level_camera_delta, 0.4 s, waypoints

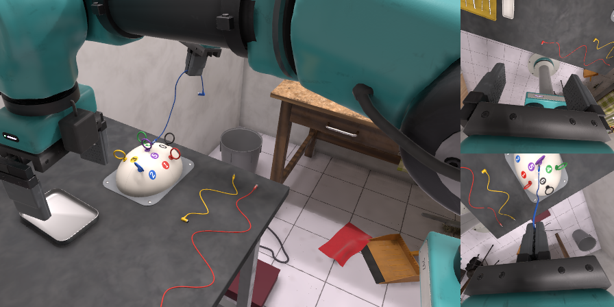R -68 380 838, -22 97 -11, -65 -7 76, 1. L -179 296 337, 0 100 0, 36 0 93, 94. Camera 663, 3 60 80, 100 -5 0

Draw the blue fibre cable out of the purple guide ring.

R519467483495519497499 L500500500
